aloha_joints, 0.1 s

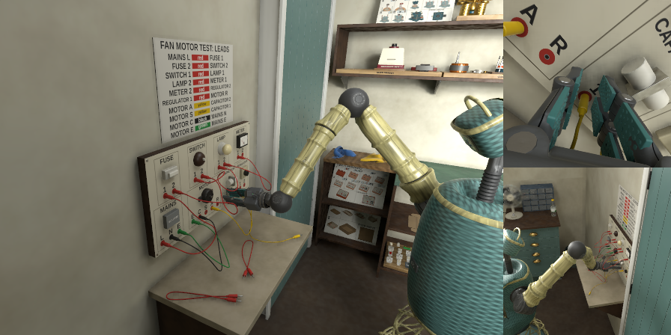R joints 141 12 23 114 -145 -67 -72, 883 -181 955, 93 -33 -15, -20 -81 56, 24. Torso joints 421. Base. Camera 616 922 1500, 15 -93 -34, -99 -17 2
[2.461, 0.204, 0.406, 1.982, -2.526, -1.166, -1.257, 0.21, 0.421, 0.000, 0.000, 0.000]

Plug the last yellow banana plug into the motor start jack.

[2.464, 0.207, 0.411, 1.996, -2.526, -1.177, -1.256, 0.21, 0.421, 0.000, 0.000, 0.000]
